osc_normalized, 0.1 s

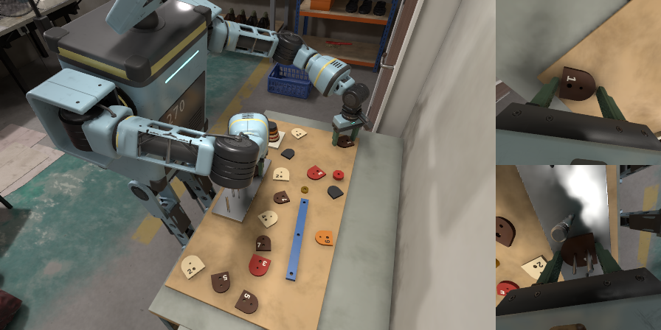R 267 62 45, 1 0 -100, -100 1 -1, 61. L 551 347 26, 0 0 -100, -77 -64 0, 72. Base. Camera 546 -603 840, -27 62 -73, 93 37 -4

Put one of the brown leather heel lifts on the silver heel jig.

[0.001, 0.000, -0.003, 0.000, 0.000, 0.000, -0.29, 0.000, 0.000, 0.000, -0.007, 0.002, 0.000, 0.05, 0.000, 0.000, 0.000]
